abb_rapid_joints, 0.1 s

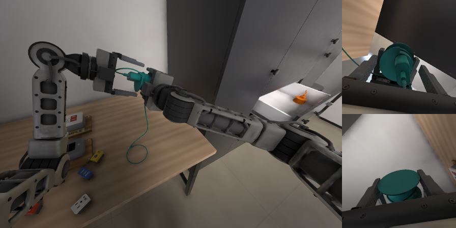R joints 64 12 -74 107 -1 -57 3, 511 134 421, 80 58 -13, -36 30 -88, 78. L joints 38 26 1 113 -105 92 81, 491 162 439, 47 -75 -46, 40 -27 87, 92. Torso joints 445. Base. Head 6 42. Camera 123 8 625, 74 7 -67, 10 -100 0
T_ROB_R: MoveAbsJ [64.4,12.0,-74.2,107.2,-1.4,-57.3,2.6], vmax, fine, tool0;
T_ROB_R: g_MoveTo 78.3;
T_ROB_L: MoveAbsJ [37.5,26.3,1.4,112.8,-105.0,91.6,80.6], vmax, fine, tool0;
T_ROB_L: g_MoveTo 91.9;
Set_torso [445.3];
Set_base [0.0,0.0,0.0];
Set_head [5.6,42.0];

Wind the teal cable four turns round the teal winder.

T_ROB_R: MoveAbsJ [67.7,13.0,-74.0,107.0,8.2,-56.6,-0.8], vmax, fine, tool0;
T_ROB_R: g_MoveTo 68.3;
T_ROB_L: MoveAbsJ [37.3,29.1,-0.3,112.9,-102.9,88.8,53.0], vmax, fine, tool0;
Set_head [5.5,42.0];
